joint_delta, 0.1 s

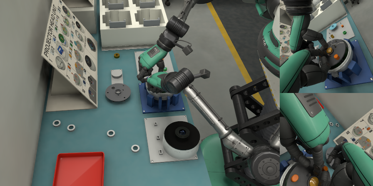R joints 79 35 -80 110 48 -68 50, 498 8 889, 0 1 -100, 88 48 0, 10, tips 18 29 106, 18 65 108, 6 43 74, -10 40 66, -21 39 60. L joints 32 35 -26 117 63 -77 -21, 457 77 885, 6 -10 -99, -43 90 -12, 0, tips 33 -78 94, 29 -110 122, 5 -40 64, -10 -37 59, -22 -37 54. Torso joints 229. Base. Camera 502 860 1672, 3 -71 -71, -100 -4 0

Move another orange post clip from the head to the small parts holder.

R492498496494491509500499t500500500i500500500m500500500r500500500l500500500 L512497479488481481506500t500500500i497521505m500500501r500500500l500500500 B500500500
